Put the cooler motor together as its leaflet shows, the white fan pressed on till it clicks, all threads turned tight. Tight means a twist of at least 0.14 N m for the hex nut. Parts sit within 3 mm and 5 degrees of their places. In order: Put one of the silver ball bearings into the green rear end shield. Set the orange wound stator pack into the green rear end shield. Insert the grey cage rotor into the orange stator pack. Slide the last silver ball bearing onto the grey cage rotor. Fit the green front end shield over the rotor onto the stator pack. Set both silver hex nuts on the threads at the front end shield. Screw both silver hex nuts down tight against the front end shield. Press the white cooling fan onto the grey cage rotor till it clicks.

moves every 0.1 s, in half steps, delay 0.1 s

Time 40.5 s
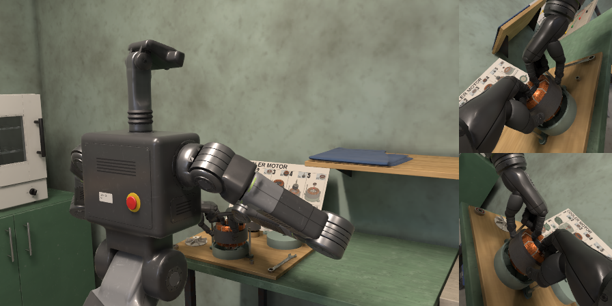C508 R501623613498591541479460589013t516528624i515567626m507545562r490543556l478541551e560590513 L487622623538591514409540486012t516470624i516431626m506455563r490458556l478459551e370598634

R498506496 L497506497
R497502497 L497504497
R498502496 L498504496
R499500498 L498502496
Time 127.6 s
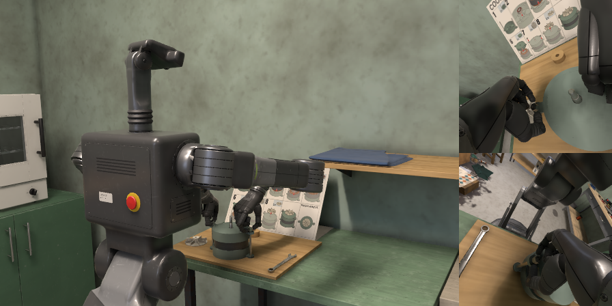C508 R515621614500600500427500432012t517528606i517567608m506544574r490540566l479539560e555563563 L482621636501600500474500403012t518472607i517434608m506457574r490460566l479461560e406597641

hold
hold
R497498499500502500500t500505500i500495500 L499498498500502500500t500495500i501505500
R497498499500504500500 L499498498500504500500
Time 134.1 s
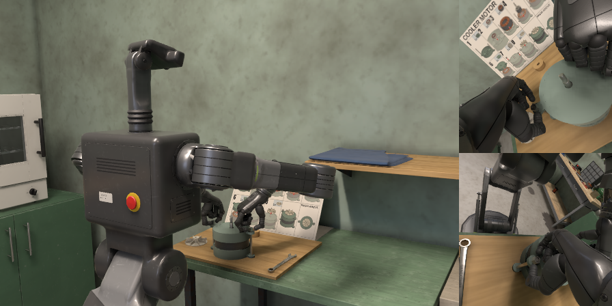C508 R516621614499600500406499466012t517528606i518566608m506544574r490540566l478539560e560565554 L483621637501600500439500421012t518472607i517433608m507457574r490460566l479461560e395591646

Li500501500
hold
R500498500501474497500 L499500498500472500500
R499498498501432497500 L499500498500430500500
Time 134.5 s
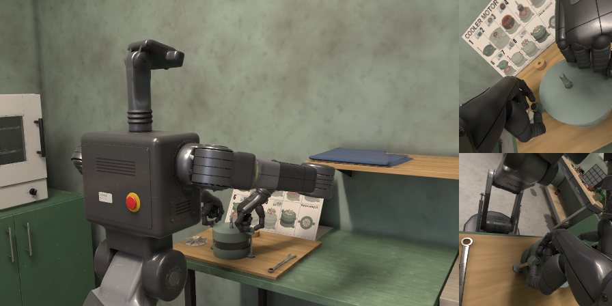C508 R516622614499600500407499464012t517528606i518566608m506544574r490540566l478539560e560565554 L483621637500600500440500420012t518473607i517434608m507457574r490460566l479461560e396591645

R497498497500424500500e464486559 L498498496500424500500
R498498496500452500500 L498498496501452502500
hold
hold
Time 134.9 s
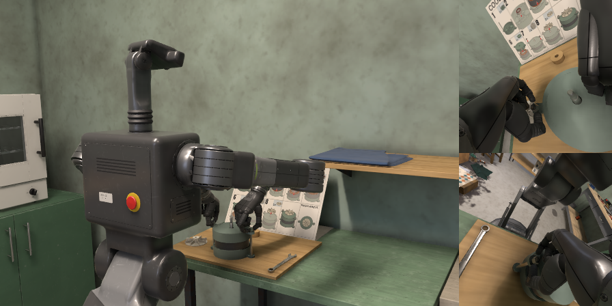C508 R516621614500600501427500432012t517528606i518566608m506544574r490540566l478539560e555563562 L483622636500600500474500403012t518473607i517434608m507457574r490460566l479461560e406596641

hold
R498498501500502500500t500503500i500497500 L499498498500502500500t500496500i500503500
R498498501500504500500t500505500i500495500 L500498500500504500500t500495500i501505500
R497498499500506500500 L498498501500506500500
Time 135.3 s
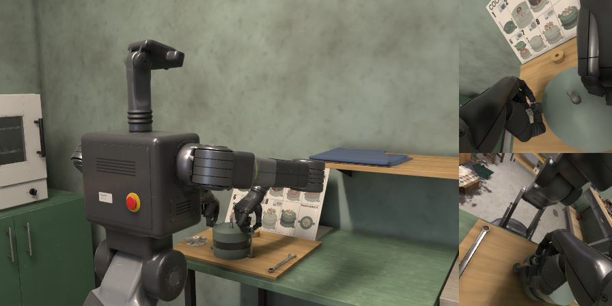C508 R516621614500600501427500432010t517529607i518565608m506544574r490540566l478539560e555563562 L483622636500600500474500403009t518471607i518436608m507457574r490460566l479461560e407596641

R499498498500506500500i501495500 Lt500497500i501505500
R499498498500506500500t500501500i501495500 L499498498500506500500i500505500
R499498498500510500500t500496500i501495500 L499498498500510500500t500503499i500505500
R497498499500536500500i500495500 L499498498500536500500t500502499i500501500
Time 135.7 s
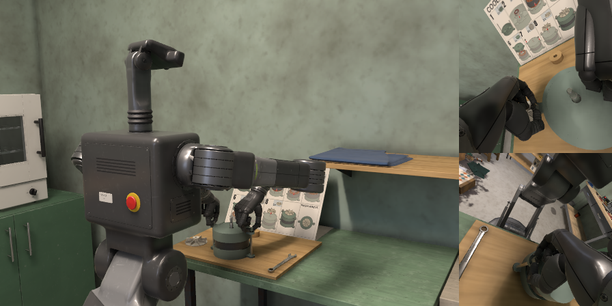C508 R516621614500600500424500435004t517532607i519559608m506544574r490540566l478539560e555563562 L483622636500600500470500405003t518467607i518442608m507457574r490460566l479461560e406596642

R500498500500564500500t500503498i500497498r500500499l500500499 L499498498500564500500t500497498i501503498m500500499r500500499l500499499
R501498502500584500500t501509497i501494496m500500497r500500497l501500497 L501498497500584500500t501491497i502507496m500500497r500500497l500500497
R503498501500590500500t501512495i502491494e539504429 L502498499499590498500t501489495i502510494l501500497
R502498499501590502500m500500497r500500497l501501497 L502498499499590498500t501491496m500500497r500500497l501500497
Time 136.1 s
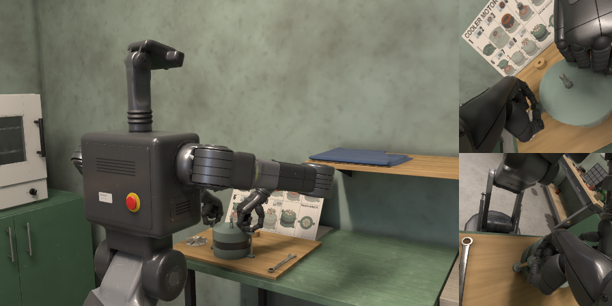C508 R516622614500600500404500471002t518533606i518557608m506544572r490540564l479539558e560565555 L483622637499600500434500425002t518466605i519443607m507457572r490460564l479461558e397592645

R502496499501590502500t500507497i501493496m500500497r500500497l501501497 L501496497499590498500t501490496i501510495m500500497r500500497l501499497
R502496499501588502500t501507497i502492496m500500497r500500497e530492428 L501496497499590498500m500500497r500500497e454450520
R502496499500588500500m500500497r500500497l500500498 L503496497499588498500m500500497r500500497l500500498
R502496499502590499500t501503499i501495498m500500497r500500497l500500498 L501496497499588498500m500500497r500500497l500500498
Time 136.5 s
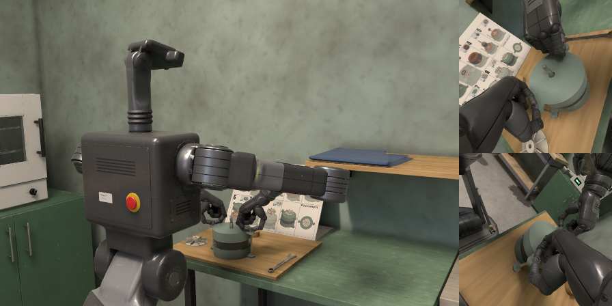C508 R516622615500600500404500529001t518534606i519557608m506544569r490540561l479540555e566565541 L484622637499600500403499475001t517466606i518443608m507457568r490460560l479460555e385584648

R501496497503590501500i500494497m500500497l500500498 L503498497500590500500
R501496497501590502500i500495497m500500497r500501497l500501498 L501498497500590500500m500500497r500499498l500499498
R501496497501588502500t500505497i501493496m500500497e505510465 L503498497500590500500
R501496497501590502500t500506497i501492496m500501498l500501499 L500498496499590498500
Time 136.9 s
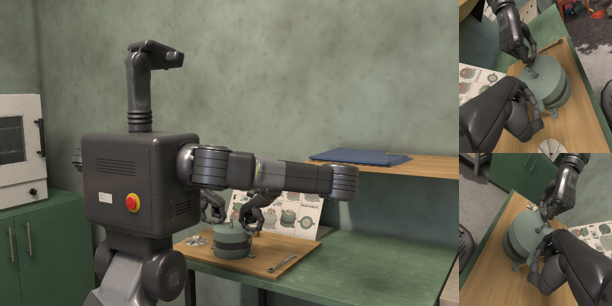C508 R517622615500600500437501577002t518534606i519557608m506544565r490541557l479540552e570561530 L484622637500600500405499532001t518466606i518443608m507457565r491459558l479460552e384577652

R501496497501590502500t500507496i501491495r499501499l500501499 L499498494499590498500m500499499r499499499l500499499
R501496497500592500500t501508496i501490494m500501499 L499498492500592500500
R501496497500590500500t501509495i502489493r500502499 L499498494500592500500
R501496497502590499500 L498496494500590500500m500499499r500498499
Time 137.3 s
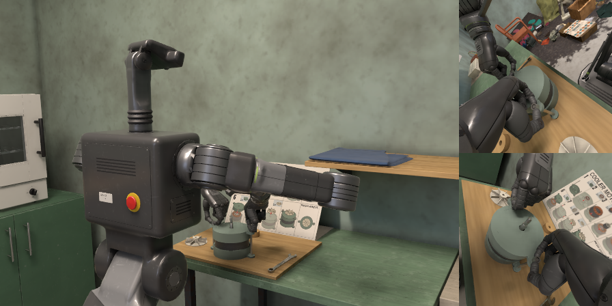C508 R517622614500600499490501600002t518534606i518557608m506545563r490542556l478541551e569567528 L484622636500600500439500579001t518466606i518443608m507456563r490459557l478459551e394576653

R501496497502586499500 L498496494500584500500
R499494498502558499500 L498496496502556499500
Rt501507497i502491495 L499496498502526499500
R500494500500506500500i502492495
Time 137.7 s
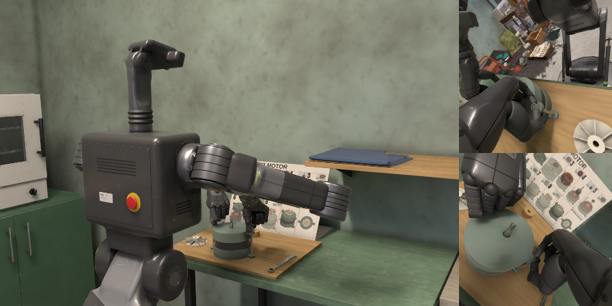C508 R517622614500600500536500593002t518534606i518557608m506545563r490543556l478541551e565574534 L484622636500600500481500598002t518466606i518443608m507455562r490457556l478459551e407576653

Ri502491494
Rt501509495i502490493 L499496498500500500500
Ri502489493
R497496499500516500500 L499498498500518500500
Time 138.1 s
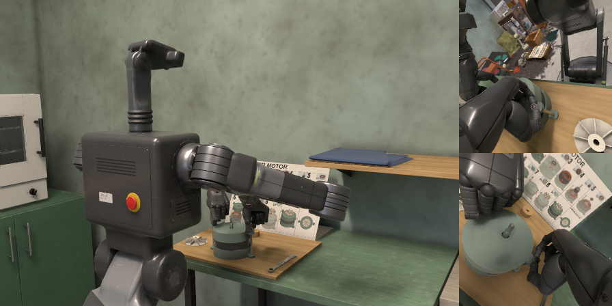C508 R517622614500600500537500593002t518534606i520557608m506545563r490543556l478541551e565575535 L484622636500600500482500598002t518466606i518443608m507455562r490457556l478459551e408576653

R497496499500548500500e480516541 L498498496502548499500
R497496497500570500500 L498496496502570499500
R497496499500572500500 L497496497500574500500
R497496497500556500500 L497496497500556500500
